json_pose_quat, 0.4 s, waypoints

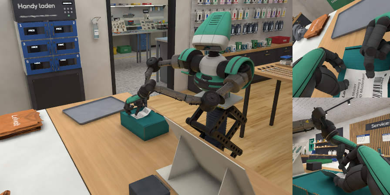R 533 -108 120, 34 86 -38, 67 6 74, 10, tips 15 29 124, 15 63 125, 7 44 74, -10 40 66, -21 39 60. L 621 -97 108, 4 -6 -100, -59 80 -8, 24, tips 15 -27 124, 23 -66 125, 6 -67 125, -10 -40 66, -21 -39 59. Base. Camera 1308 1048 706, -53 -77 -35, -82 57 -2
{"right": {"position": [0.533, -0.108, 0.120], "rotation": [0.073, -0.403, -0.724, -0.554], "gripper": 0.010, "thumb": [0.015, 0.029, 0.124], "index": [0.015, 0.063, 0.125], "middle": [0.007, 0.044, 0.074], "ring": [-0.010, 0.040, 0.066], "little": [-0.021, 0.039, 0.060]}, "left": {"position": [0.621, -0.097, 0.108], "rotation": [0.010, -0.312, 0.949, -0.037], "gripper": 0.024, "thumb": [0.015, -0.027, 0.124], "index": [0.023, -0.066, 0.125], "middle": [0.006, -0.067, 0.125], "ring": [-0.010, -0.040, 0.066], "little": [-0.021, -0.039, 0.059]}, "base": [0.000, 0.000, 0.000]}

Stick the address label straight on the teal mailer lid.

{"right": {"thumb": [0.014, 0.028, 0.125], "index": [0.016, 0.063, 0.125], "middle": [0.006, 0.044, 0.074]}, "left": {"position": [0.621, -0.096, 0.094], "rotation": [0.012, -0.312, 0.949, -0.036], "thumb": [0.015, -0.028, 0.124], "middle": [0.006, -0.066, 0.125]}}
